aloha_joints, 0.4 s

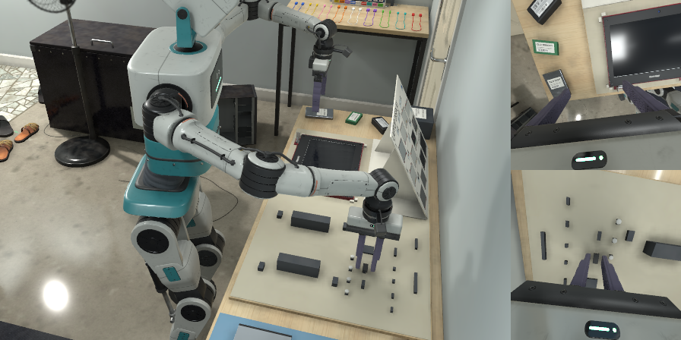R joints 87 38 -105 63 -84 74 -56, 576 -318 37, 0 0 -100, -98 17 0, 27. L joints 110 66 -113 99 -83 84 -159, 452 382 149, 0 0 -100, -17 -98 0, 128. Torso joints 388. Base. Camera 359 -1287 1003, -6 81 -58, 100 9 1
[1.927, 1.160, -1.976, 1.734, -1.447, 1.472, -2.777, 1.00, 1.524, 0.669, -1.831, 1.102, -1.474, 1.299, -0.970, 0.21, 0.388, 0.000, 0.000, 0.000]

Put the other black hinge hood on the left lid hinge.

[1.927, 1.160, -1.976, 1.733, -1.447, 1.472, -2.777, 1.00, 1.523, 0.669, -1.832, 1.104, -1.475, 1.298, -0.969, 0.07, 0.388, 0.000, 0.000, 0.000]
